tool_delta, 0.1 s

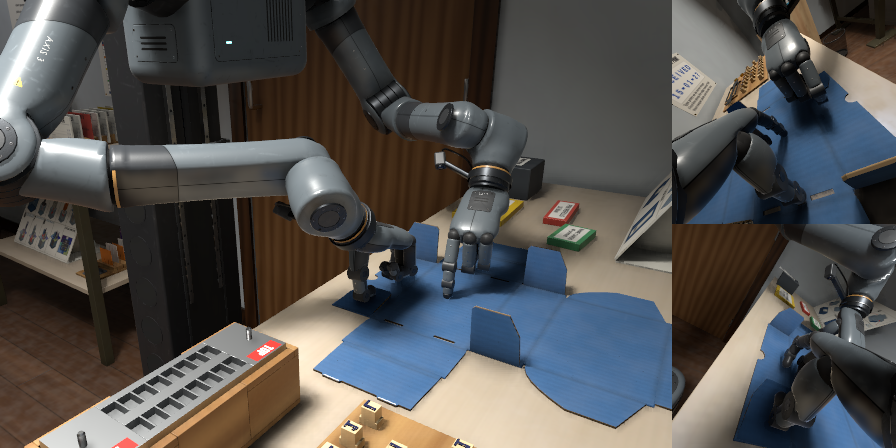R 68 363 719, 12 98 12, 72 -17 67, 22, tips 17 20 108, 26 73 109, 6 44 75, -13 40 67. L 191 358 744, -1 100 0, 42 0 91, 54, tips 16 1 124, 28 -95 126, 6 -45 64, -14 -43 56. Base. Camera 376, 0 34 94, 100 1 0

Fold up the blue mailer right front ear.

R498506470500500500501t500500501i500499500m500500500r500500500 L500503512499500500485t501491501i500508501m500500500r500500500 B500500500
